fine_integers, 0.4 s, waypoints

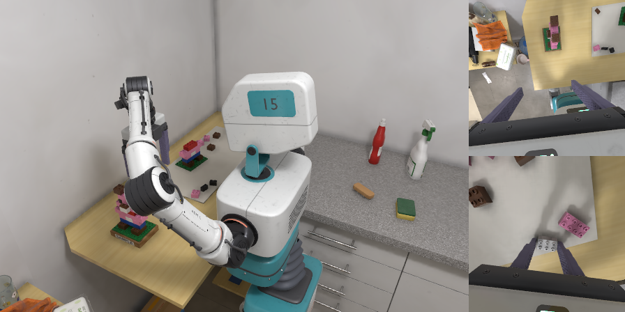R 401 -615 27, -16 8 -98, -48 -88 0, 56. L 331 173 379, 0 0 -100, 0 -100 0, 128. Base. Camera -286 838 1004, 39 -74 -55, -89 -46 0
40084,-61534,2740,-29942,7585,2728,5551,33087,17269,37934,31400,24,7,12800,0,0,0

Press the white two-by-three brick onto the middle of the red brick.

40102,-61541,2791,-29953,7596,2681,3651,33081,17276,37932,31399,24,7,12800,-9,3,0
